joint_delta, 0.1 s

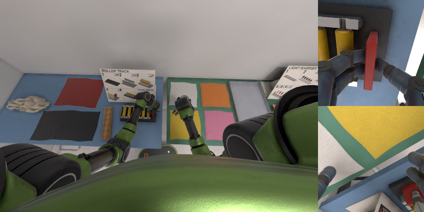R joints -7 -17 112 -28 -64 -123, 427 -212 927, 10 10 -99, -75 67 -1, 99, tips 0 -59 145, 12 58 147, -12 57 146. L joints -26 7 79 35 -80 100, 445 -16 866, -1 8 -100, -20 -98 -8, 6, tips 0 11 144, 12 -12 145, -12 -12 146. Torso joints 781. Base. Head -9 66. Camera 91 -9 1764, 40 -6 -91, -15 -99 0

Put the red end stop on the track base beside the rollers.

R500500501500500500501t500500500i500500500m500500500 L499499506499497504494t500479489i500520490m500521490 B500500500
